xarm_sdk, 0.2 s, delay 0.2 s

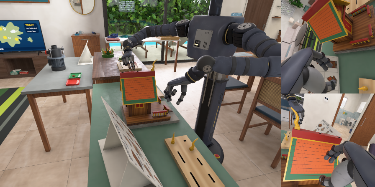R 506 -218 289, -3 50 -87, 67 65 35, 38, tips 15 20 124, 24 73 126, 6 73 125, -10 40 66, -22 39 60. L 529 222 254, 22 5 -97, -30 95 -2, 31, tips 15 -24 124, 23 -70 125, 6 -70 126, -10 -40 66, -21 -39 60. Base. Camera 1028 725 632, -47 -76 -44, -85 52 1
right.set_servo_cartesian([505.8, -218.0, 288.8, 157.9, -20.6, 142.3])
right.set_gripper_position(339)
right.move_thumb(14.7, 19.9, 124.1)
right.move_index(23.6, 73.4, 125.6)
right.move_middle(6.2, 73.0, 124.8)
right.move_ring(-10.1, 40.5, 66.3)
right.move_little(-21.7, 38.8, 59.7)
left.set_servo_cartesian([528.5, 221.9, 253.9, -178.9, 13.1, -162.1])
left.set_gripper_position(275)
left.move_thumb(14.8, -24.0, 124.1)
left.move_index(23.2, -69.9, 125.2)
left.move_middle(6.3, -70.2, 125.5)
left.move_ring(-9.8, -39.9, 65.6)
left.move_little(-21.4, -38.9, 59.8)
base.move(0.0, 0.0, 0.0)

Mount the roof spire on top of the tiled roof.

right.set_servo_cartesian([505.9, -218.2, 288.7, 157.9, -20.7, 142.3])
right.set_gripper_position(337)
right.move_thumb(14.2, 19.3, 124.0)
right.move_index(23.6, 72.7, 125.7)
right.move_ring(-10.2, 40.8, 65.8)
right.move_little(-21.4, 38.7, 59.8)
left.set_servo_cartesian([537.0, 254.8, 161.3, -179.9, 12.6, -153.5])
left.set_gripper_position(277)
left.move_thumb(14.9, -23.7, 124.1)
left.move_index(23.2, -70.0, 125.2)
left.move_little(-21.4, -38.4, 59.1)
base.move(-0.1, 0.0, 0.0)
